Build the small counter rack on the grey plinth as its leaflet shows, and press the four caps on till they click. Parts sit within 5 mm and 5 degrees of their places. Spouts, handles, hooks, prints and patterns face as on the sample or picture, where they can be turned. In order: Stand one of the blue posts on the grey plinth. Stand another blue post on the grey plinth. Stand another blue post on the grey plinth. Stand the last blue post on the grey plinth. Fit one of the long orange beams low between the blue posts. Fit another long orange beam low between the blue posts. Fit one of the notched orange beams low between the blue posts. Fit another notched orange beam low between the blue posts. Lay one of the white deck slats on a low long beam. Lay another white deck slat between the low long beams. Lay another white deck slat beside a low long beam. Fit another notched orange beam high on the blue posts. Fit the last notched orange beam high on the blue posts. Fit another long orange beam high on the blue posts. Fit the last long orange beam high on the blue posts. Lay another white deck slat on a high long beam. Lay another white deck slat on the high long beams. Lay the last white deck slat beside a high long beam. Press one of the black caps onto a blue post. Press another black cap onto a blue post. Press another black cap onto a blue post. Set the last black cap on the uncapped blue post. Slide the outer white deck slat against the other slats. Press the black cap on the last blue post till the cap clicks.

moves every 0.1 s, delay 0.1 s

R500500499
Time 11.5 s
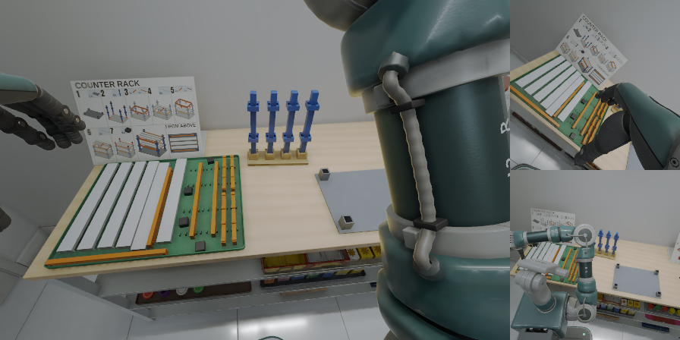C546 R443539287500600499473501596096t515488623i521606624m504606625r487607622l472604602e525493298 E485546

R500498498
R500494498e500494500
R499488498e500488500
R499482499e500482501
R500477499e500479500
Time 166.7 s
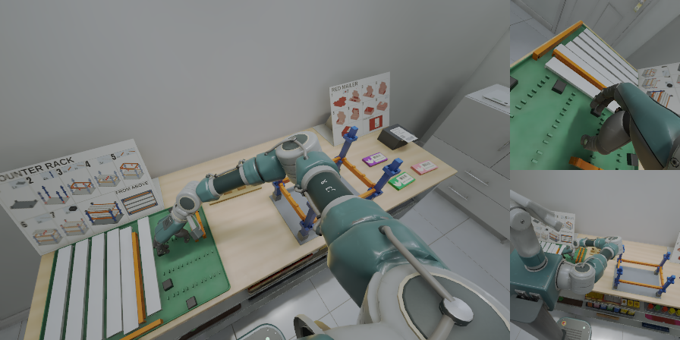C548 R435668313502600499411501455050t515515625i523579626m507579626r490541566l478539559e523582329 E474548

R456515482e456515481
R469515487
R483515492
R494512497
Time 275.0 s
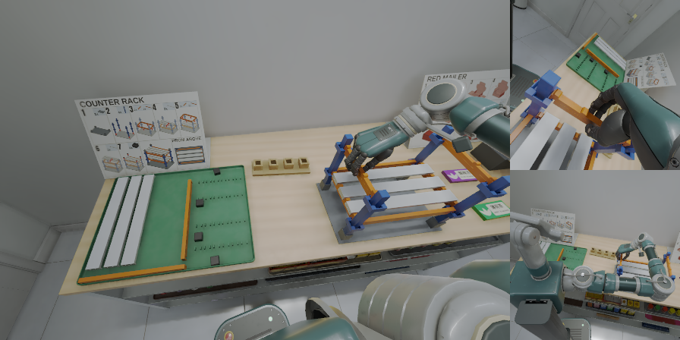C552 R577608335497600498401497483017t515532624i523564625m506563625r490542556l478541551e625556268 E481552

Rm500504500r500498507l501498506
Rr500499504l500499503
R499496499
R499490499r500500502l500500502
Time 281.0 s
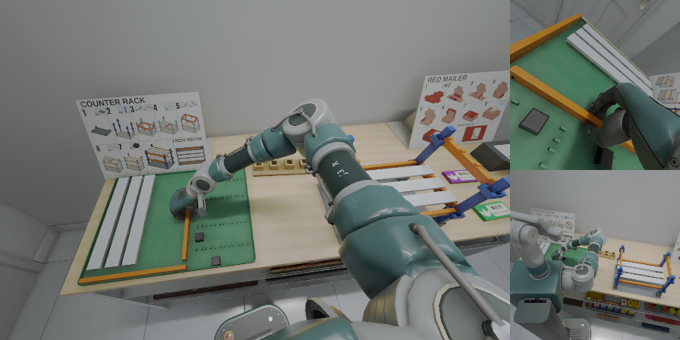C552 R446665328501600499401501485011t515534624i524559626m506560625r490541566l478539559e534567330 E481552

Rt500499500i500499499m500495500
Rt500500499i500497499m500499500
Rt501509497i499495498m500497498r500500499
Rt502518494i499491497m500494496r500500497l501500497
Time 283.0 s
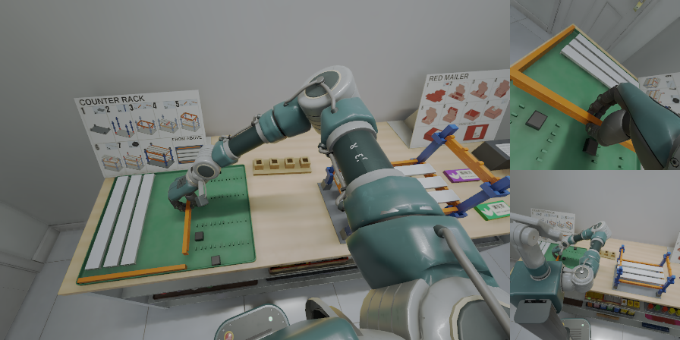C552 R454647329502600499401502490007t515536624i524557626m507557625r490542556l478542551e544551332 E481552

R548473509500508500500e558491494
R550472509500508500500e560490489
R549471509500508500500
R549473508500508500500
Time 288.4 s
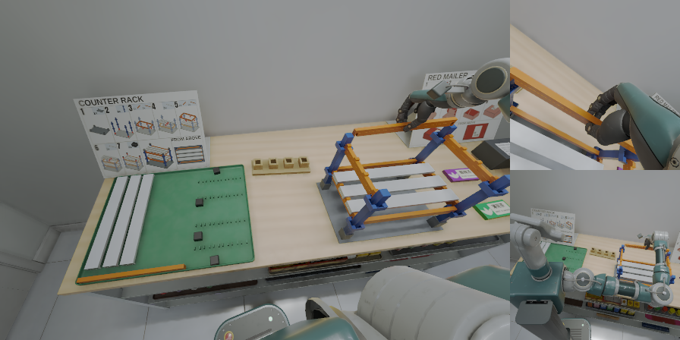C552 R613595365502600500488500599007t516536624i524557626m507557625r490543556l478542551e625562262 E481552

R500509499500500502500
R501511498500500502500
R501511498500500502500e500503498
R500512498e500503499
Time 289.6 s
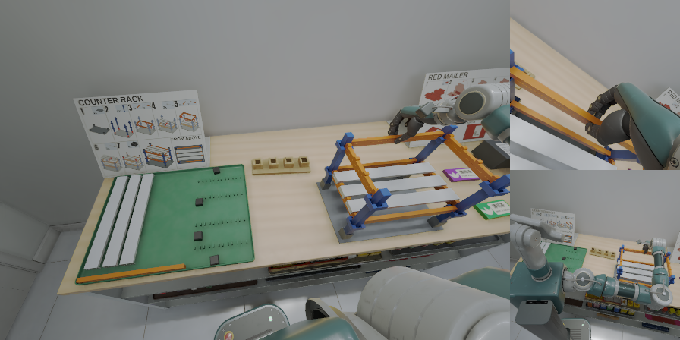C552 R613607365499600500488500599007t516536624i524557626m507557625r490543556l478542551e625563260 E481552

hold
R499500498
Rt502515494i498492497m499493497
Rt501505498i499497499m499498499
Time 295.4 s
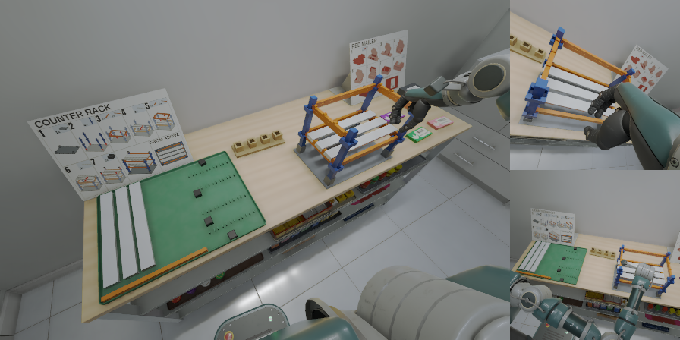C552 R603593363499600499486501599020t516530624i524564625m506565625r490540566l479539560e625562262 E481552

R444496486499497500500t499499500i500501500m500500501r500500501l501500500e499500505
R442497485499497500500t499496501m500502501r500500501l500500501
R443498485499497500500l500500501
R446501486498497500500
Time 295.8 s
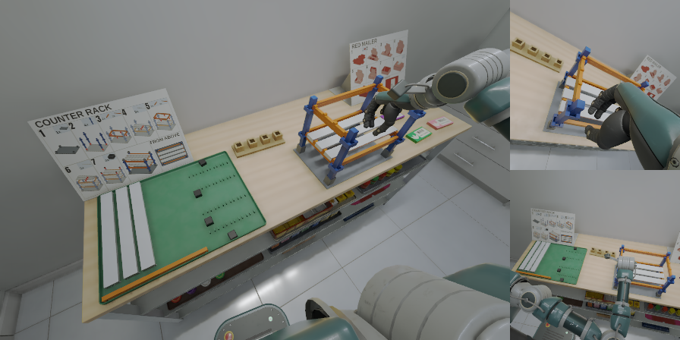C552 R583592358500600498482502598020t515530624i523565625m506565625r490540566l479539560e625562264 E481552

R450503487498497500500
R451510486499497500500
R450517483499497500500
R449521481499497500500
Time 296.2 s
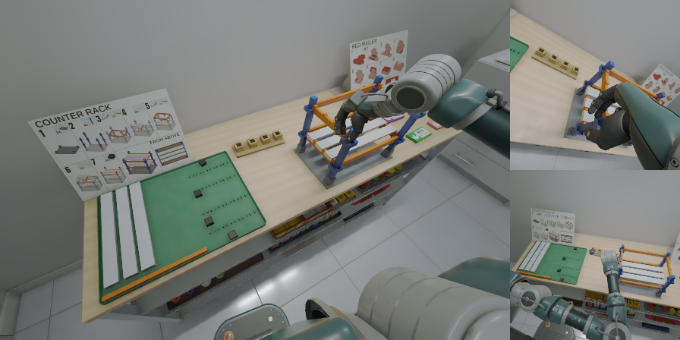C552 R561595351501600496478504597021t514529624i524565625m506565625r490540566l479539560e624556272 E481552

R448522480498497500500
R448522479498497500500
R448522479499497500500
R448522479499497500500
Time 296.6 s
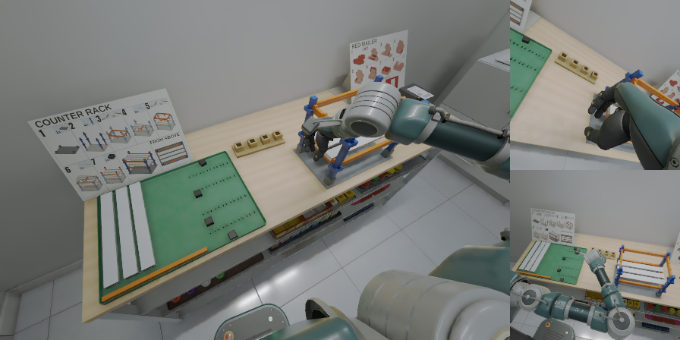C552 R540604344501600494474506596021t514529624i524565625m506565625r490540566l479539560e619551284 E481552

R448521479499497500500e476485542
R448521479499497500500e469482546
R449521478499497500500
R450522476498497500500
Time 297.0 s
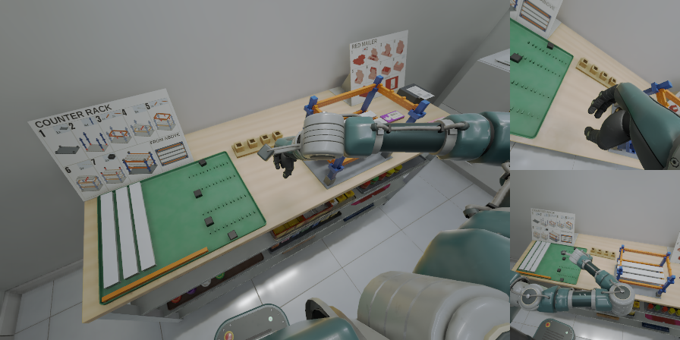C552 R520613335502600493470507595021t514529624i524565625m506565625r490540566l479539560e606545303 E481552

R450522474498497500500
R451521473499497500500e448503542
R451521472499497500500e443505539
R452521472498498499500e441508535
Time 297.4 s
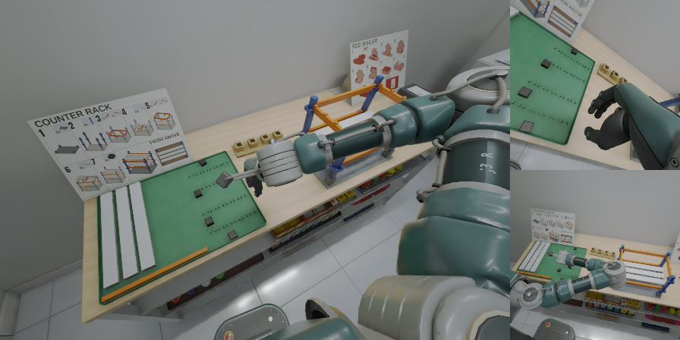C552 R501622325503600491466509594021t514529624i524565625m506565625r490540566l479539560e584545321 E481552

R451521473498498499500e438513530
R452522473499497500500e439517523
R452521472499497500500
R453521471499497500500
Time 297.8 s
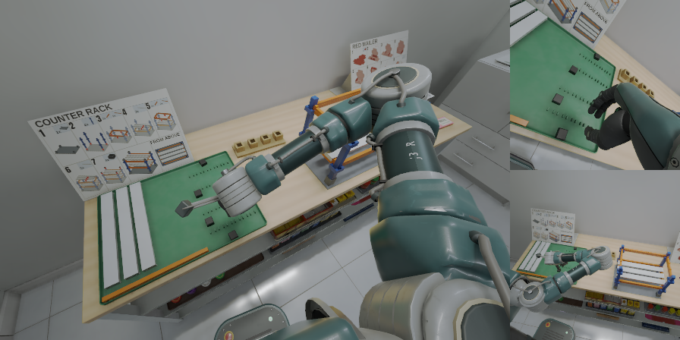C552 R482631314505599490463511592021t514529624i524565625m506565625r490540566l479539560e558552331 E481552

R453521470499497499500e439523506
R454521469499497499500e441522501
R455521468e442522496
R456521467499498500500e446524491
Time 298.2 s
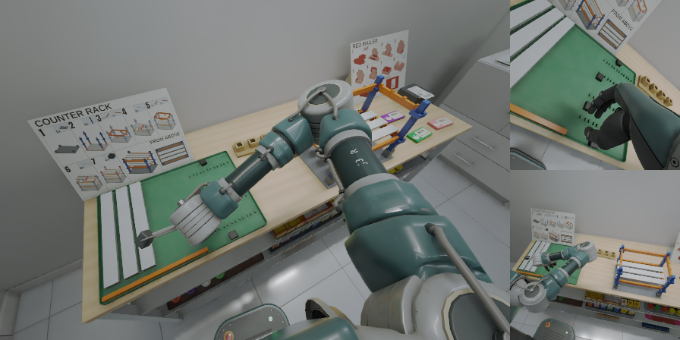C552 R466638304507599488460513591021t514529624i524565625m506565625r490540566l479539560e539559332 E481552

R456522467499497500500e448524487
R455521468499497500500e450523483
R456521468499497500500e454524480
R459519470499497500500e465536477
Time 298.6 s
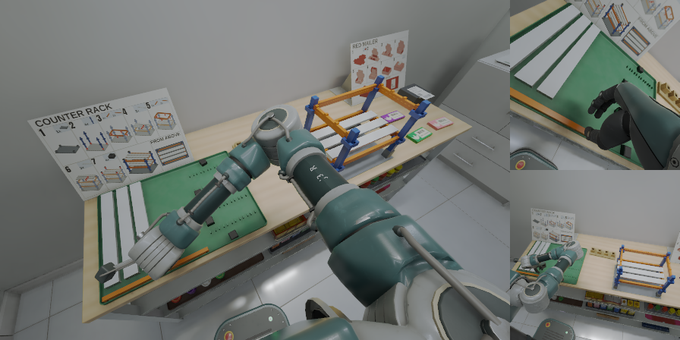C552 R446649289508599487456515589021t514529624i524565625m506565625r490540566l479539560e513571324 E481552

R464517474e478545476
R475514482500499500500e488539480
R486510490e495524487
R495506496
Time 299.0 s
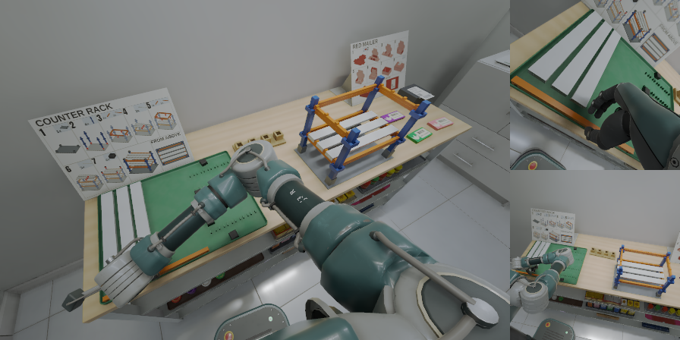C552 R435654282509599487454516588021t514529624i524565625m506565625r490540566l479539560e506585316 E481552

hold
hold
hold
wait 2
R501500500
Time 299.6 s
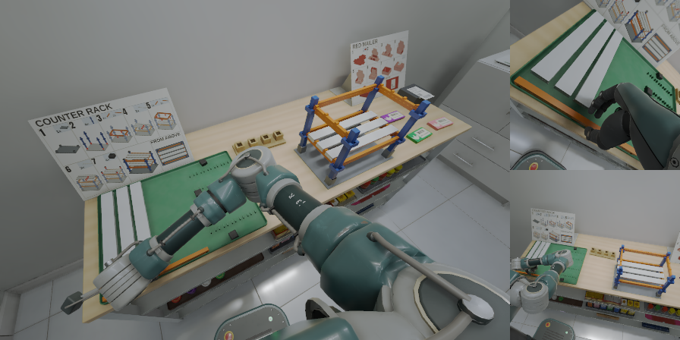C552 R435655281509599487454516588021t514529624i524565625m506565625r490540566l479539560e506586315 E481552

hold
R501500500
hold
hold
R500503500e503505499
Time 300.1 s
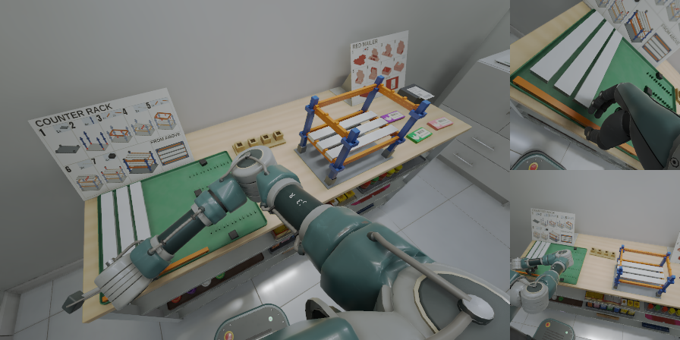C552 R435655282509599487454516588021t514529624i524565625m506565625r490540566l479539560e506586316 E481552

R500507500e505511497
R500512500e507518494
R500514500e508522492
R500513499e508520492
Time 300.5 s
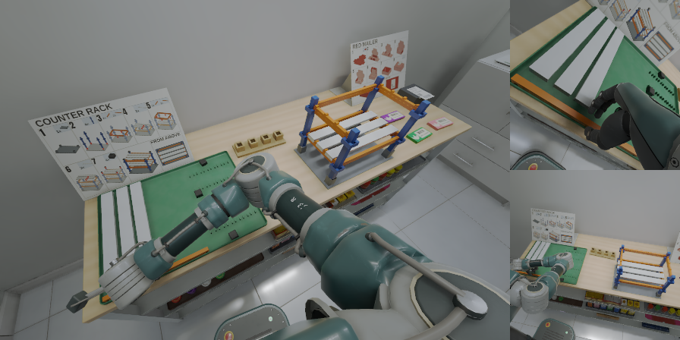C552 R435659282509599487454516588021t514529624i524565625m506565625r490540566l479539560e508590314 E481552

R500510499e506515493
R500505499e503508496
R500502499
hold
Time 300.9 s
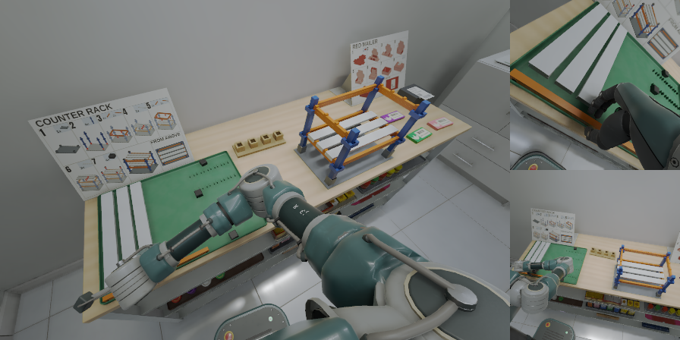C552 R435662282509599487454516588021t514529624i524565625m506565625r490540566l479539560e510596312 E481552

Rt501502500i500498500m500497500
Rt501504500i500496500m500495500
Rt500504500m500495500
Rt500504500i500496500m500495500
Rt500503500i500496500m500495500
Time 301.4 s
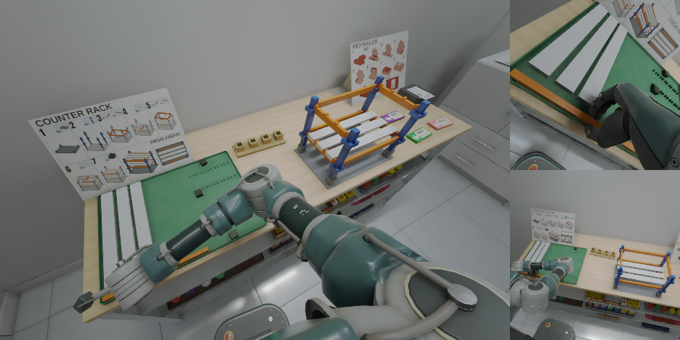C552 R435662282509599487454516588014t515532624i524562625m506561625r490540566l479539560e510596312 E481552

Rt500499500i500496500m500495500
Ri500496500m500500499
Ri500496500
Ri500495500
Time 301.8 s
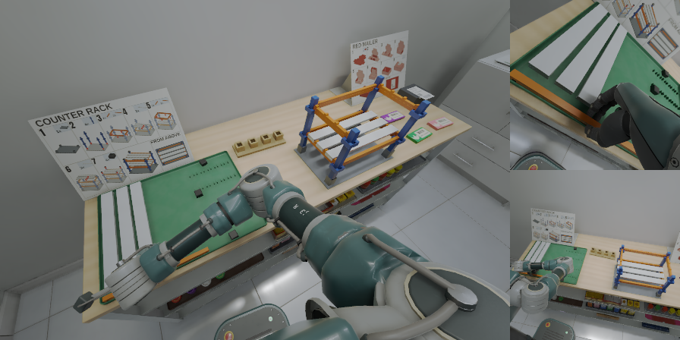C552 R435662282509599487454516588011t515531624i524557625m507557626r490540566l479539560e510596312 E481552

Rt500506498i499499499m500497499
Rt501514496i499495498m499493498r500500497l500500498
Rt502521493i498492496m499490496l501500497
Rt502520493i498490496m499490496r500500497
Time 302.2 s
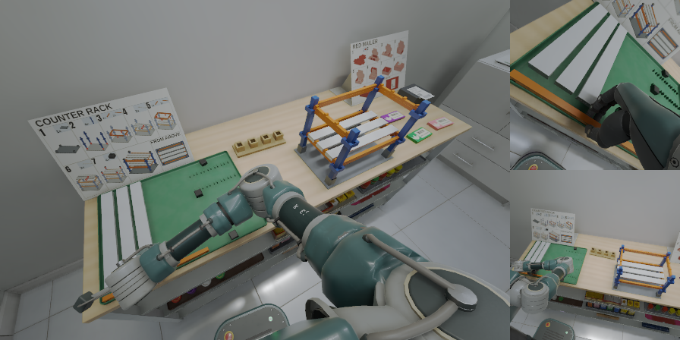C552 R435662282509599487454516588008t515534624i524556625m506556625r490540564l478539558e510596312 E481552

R500497499r500500497l501501497e501502499
R500494499i498490496r500500497e503505498
R501487499r500500497l500500498e505508497
R501481499r500500497l500500498e506509496
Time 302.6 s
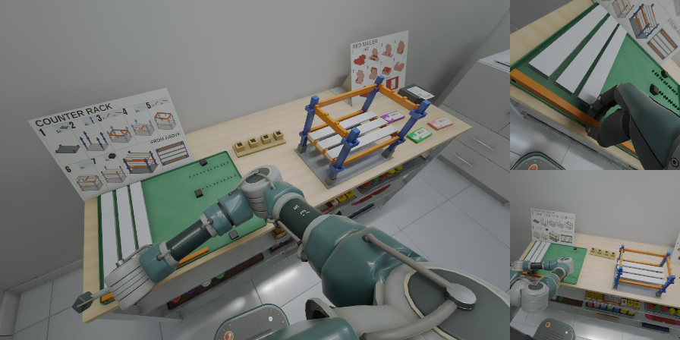C552 R435661282509599487454516588007t515534624i524556625m506556625r490540561l479540555e511598311 E481552

R501476499e505508496
R500475499501500500500m500489495r500501498l500501498e503507496
R500483499e501505497
Re500502499
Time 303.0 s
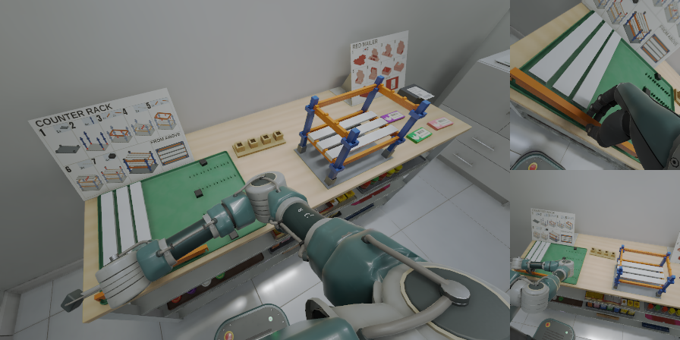C552 R435652282509599487454515588007t515534624i524556625m507556625r490541558l479540553e513601309 E481552

Rr499501499l500501499
hold
R500498500
R503495503m498489494r500501499
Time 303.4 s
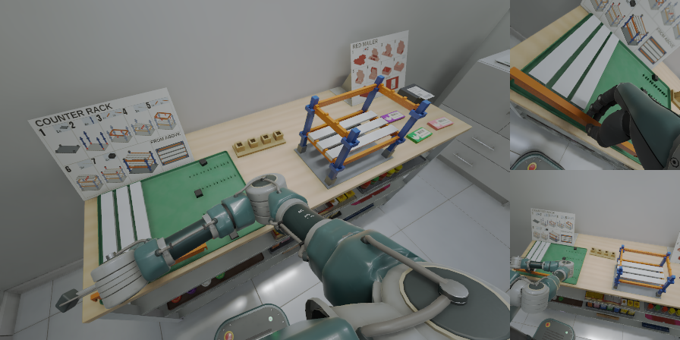C552 R435651282509599488454515588007t515534624i524556625m507556625r490542557l478541552e513601309 E481552

R507491508
R516487517
R524482526
R531479534501500500500e537484522
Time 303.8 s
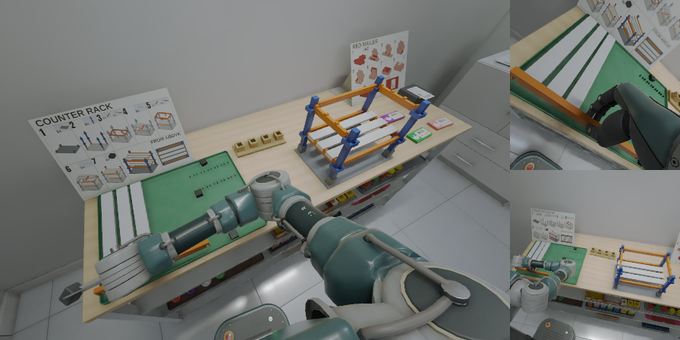C552 R439647287509599488454515588007t515534624i524556625m506556625r490542556l478542551e520599314 E481552

R534476538e541480523
R535476538501500500500e543479520
R534476538501500500500e544479517
R534475538e545478513
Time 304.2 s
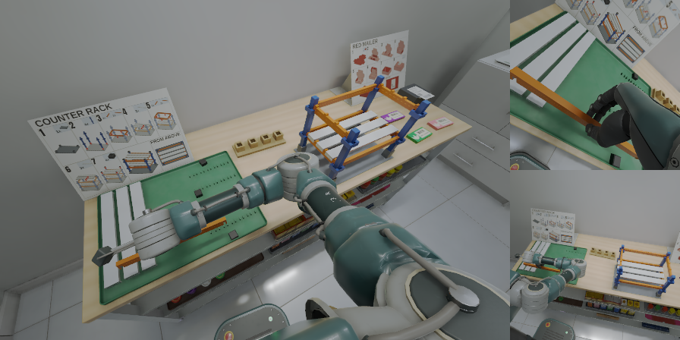C552 R452638302508599489454514588007t515534624i524556625m506556625r490542556l478542551e537591322 E481552

R534475538501500499500e545478510
R534475538501500500500e545479506
R535476537502500500500e545477504
R537476535e546477500
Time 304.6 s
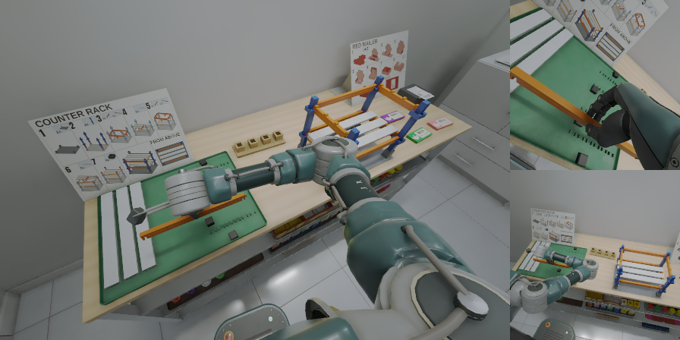C552 R465630317508599489454513588007t515534624i524556625m506556625r490542556l478542551e550585325 E481552

R538475533e547476497
R540475531501500500500
R541475530
R541475529
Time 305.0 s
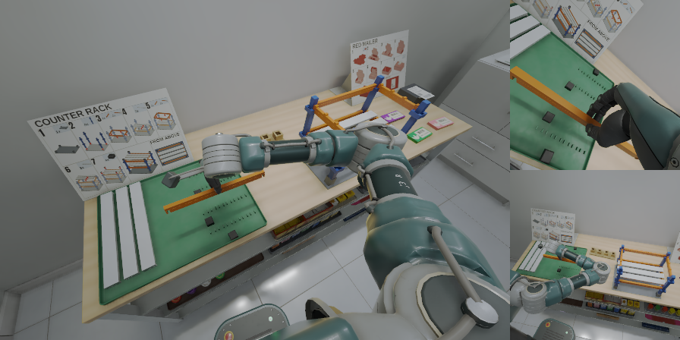C552 R482619332508599491454512588007t515534624i524556625m506556625r490542556l478542551e574573323 E481552

R541475529501500499500
R541475530
R542475530501501500500
R542475529501501500500e536480479
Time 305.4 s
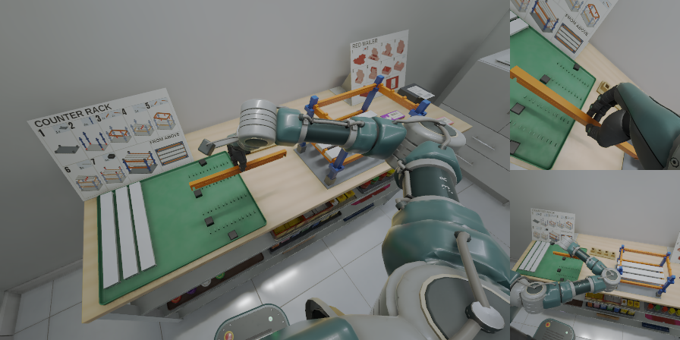C552 R497610344509599491454512588007t515534624i524556625m506556625r490542556l478542551e586568318 E481552

R543475527502500500500
R544474525
R546475522t502518494m499488494r500501499
R547476521501500500500
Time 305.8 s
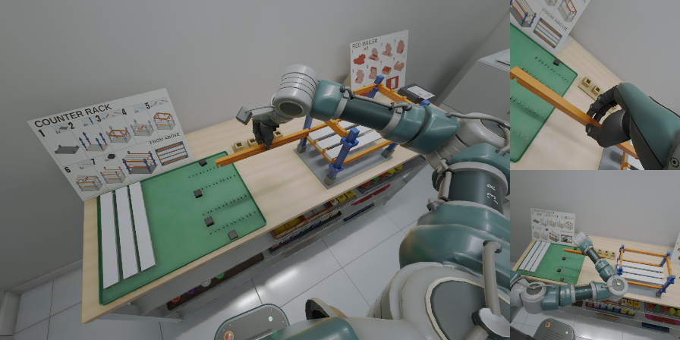C552 R514600355508599493454510588007t515534624i524556625m506556625r490542556l478542551e599561310 E481552

R548478520
R549483519
R551487519501501499500
R552492520502501499500
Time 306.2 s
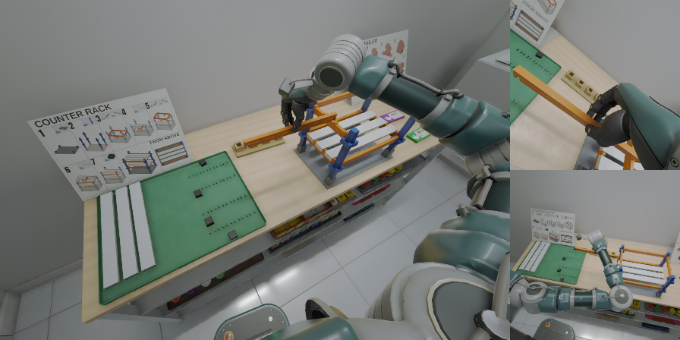C552 R534592364507599493454510588007t515534624i524556625m505555625r490543556l478542551e608557301 E481552

R552494520
R553496518
R554496516501500500500
R555496513
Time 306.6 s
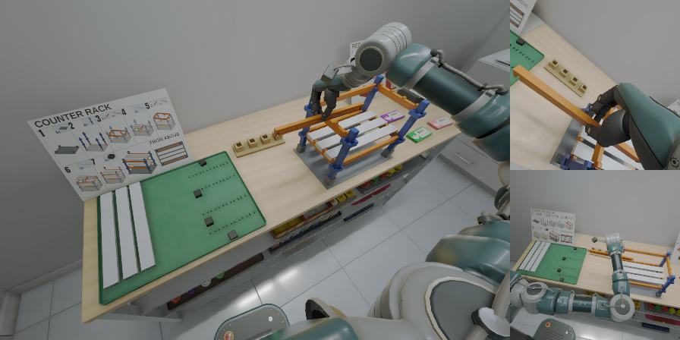C552 R555590373508600494455509589007t515534624i524556625m505555625r490543556l478542551e614555292 E481552

R555495510502500499500
R555495508
R556496508
R556496508501501500500
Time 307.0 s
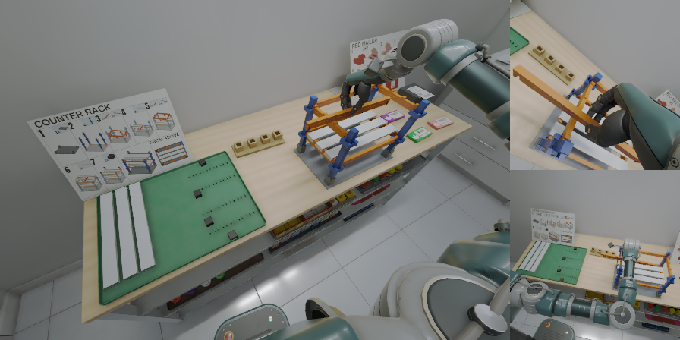C552 R581588379508600496454507589007t515534624i524556625m505555625r490543556l478542551e618553285 E481552

R555496508
R553496507
R550497506501500499500
R540498505t500518494m500489494
